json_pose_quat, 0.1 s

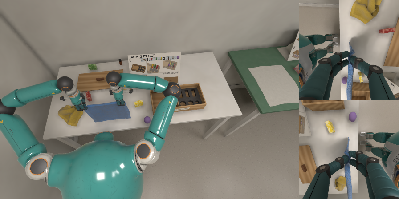R 369 -113 288, 0 1 -100, -100 0 0, 0, tips 0 -9 145, 12 6 147, -12 6 147. L 369 120 286, -1 1 -100, 100 -1 -1, 0, tips 0 10 146, 12 -7 147, -12 -6 148. Base. Camera -107 -244 1101, 50 -5 -86, -12 -99 -2
{"right": {"position": [0.369, -0.113, 0.288], "rotation": [0.002, -0.707, 0.707, 0.002], "gripper": 0.000, "thumb": [0.000, -0.009, 0.145], "index": [0.012, 0.006, 0.147], "middle": [-0.012, 0.006, 0.147]}, "left": {"position": [0.369, 0.120, 0.286], "rotation": [0.004, -0.711, -0.704, 0.001], "gripper": 0.000, "thumb": [0.000, 0.010, 0.146], "index": [0.012, -0.007, 0.147], "middle": [-0.012, -0.006, 0.148]}, "base": [0.000, 0.000, 0.000]}

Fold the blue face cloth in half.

{"right": {"position": [0.385, -0.114, 0.275], "thumb": [0.000, 0.016, 0.131], "index": [0.012, -0.015, 0.135], "middle": [-0.012, -0.015, 0.135]}, "left": {"position": [0.385, 0.121, 0.273], "rotation": [0.005, -0.707, -0.707, 0.001], "thumb": [0.000, -0.016, 0.131], "index": [0.012, 0.015, 0.136], "middle": [-0.012, 0.015, 0.136]}}
